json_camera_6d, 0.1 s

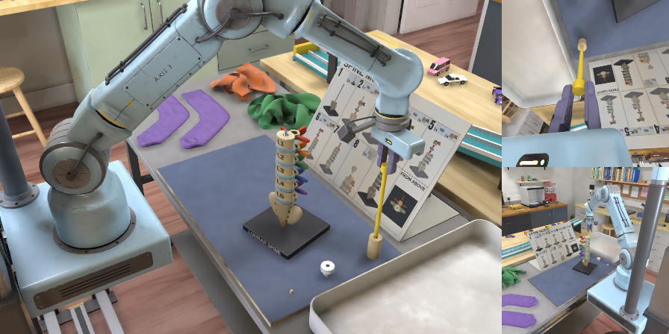R 267 -10 1057, 2 82 58, -50 -49 71, 17. Base. Camera 871, -2 -82 -58
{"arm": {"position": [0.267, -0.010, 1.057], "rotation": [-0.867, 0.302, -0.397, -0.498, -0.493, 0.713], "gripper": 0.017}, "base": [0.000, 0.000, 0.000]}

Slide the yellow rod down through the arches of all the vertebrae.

{"arm": {"position": [0.257, -0.046, 1.042], "rotation": [-0.858, 0.311, -0.409, -0.513, -0.487, 0.706], "gripper": 0.000}, "base": [0.000, 0.000, 0.000]}
